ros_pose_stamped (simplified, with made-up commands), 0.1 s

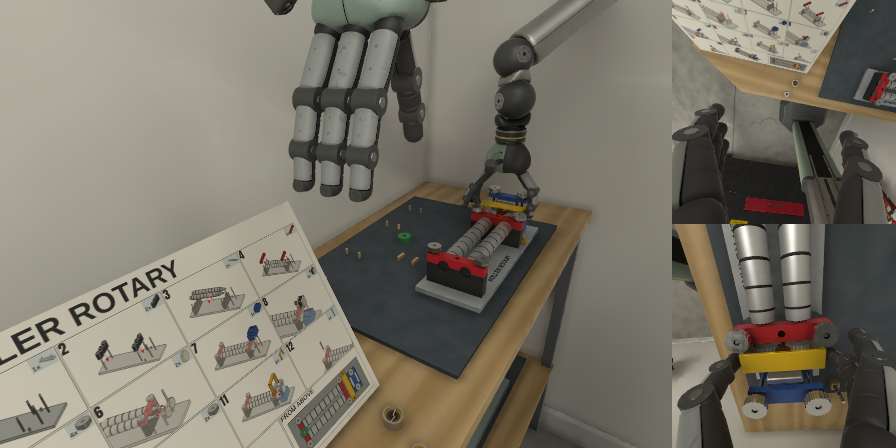R 395 -350 100, 0 0 -100, 99 -13 0, 94, tips 0 -58 146, 23 78 145, 0 54 146, -23 78 145. L 402 257 389, 0 -1 -100, 0 -100 1, 126, tips 0 76 145, 23 -74 147, 0 -74 147, -23 -74 147. Base. Camera 258 549 473, 50 -76 -43, -85 -52 -6
right_pose: {position: {x: 0.3947, y: -0.3502, z: 0.1004}, orientation: {x: -0.751, y: -0.660, z: 0.001, w: 0.002}}
right_gripper: {position: 0.0942}
right_thumb: {thumb_x: 0.0000, thumb_y: -0.0582, thumb_z: 0.1456}
right_index: {index_x: 0.0230, index_y: 0.0783, index_z: 0.1449}
right_middle: {middle_x: 0.0000, middle_y: 0.0537, middle_z: 0.1463}
right_ring: {ring_x: -0.0230, ring_y: 0.0779, ring_z: 0.1450}
left_pose: {position: {x: 0.4021, y: 0.2568, z: 0.3888}, orientation: {x: 1.000, y: -0.002, z: 0.002, w: 0.005}}
left_gripper: {position: 0.1261}
left_thumb: {thumb_x: 0.0000, thumb_y: 0.0758, thumb_z: 0.1448}
left_index: {index_x: 0.0230, index_y: -0.0741, index_z: 0.1466}
left_middle: {middle_x: 0.0000, middle_y: -0.0738, middle_z: 0.1469}
left_ring: {ring_x: -0.0230, ring_y: -0.0741, ring_z: 0.1467}
base: {forward: 0.0000, left: 0.0000, turn_left: 0.000}

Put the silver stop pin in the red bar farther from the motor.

right_pose: {position: {x: 0.3949, y: -0.3501, z: 0.1075}, orientation: {x: -0.751, y: -0.660, z: 0.001, w: 0.002}}
right_gripper: {position: 0.1014}
right_thumb: {thumb_x: 0.0000, thumb_y: -0.0607, thumb_z: 0.1454}
right_index: {index_x: 0.0230, index_y: 0.0923, index_z: 0.1369}
right_middle: {middle_x: 0.0000, middle_y: 0.0587, middle_z: 0.1463}
right_ring: {ring_x: -0.0230, ring_y: 0.0919, ring_z: 0.1371}
left_pose: {position: {x: 0.4020, y: 0.2568, z: 0.3888}, orientation: {x: 1.000, y: -0.001, z: 0.002, w: 0.005}}
left_thumb: {thumb_x: 0.0000, thumb_y: 0.0757, thumb_z: 0.1449}
left_index: {index_x: 0.0230, index_y: -0.0739, index_z: 0.1473}
left_middle: {middle_x: 0.0000, middle_y: -0.0738, middle_z: 0.1471}
left_ring: {ring_x: -0.0230, ring_y: -0.0743, ring_z: 0.1466}
